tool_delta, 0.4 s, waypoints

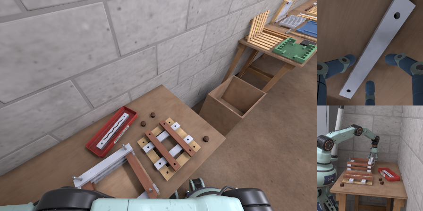R -488 637 -62, -1 100 1, -61 -1 80, 59, tips 0 -37 147, 33 19 147, -32 19 147. Base. Head -13 53. Camera 681, 0 80 61, 100 0 0

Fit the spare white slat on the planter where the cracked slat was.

R500501527500500500477t500513498i486493497m513492497
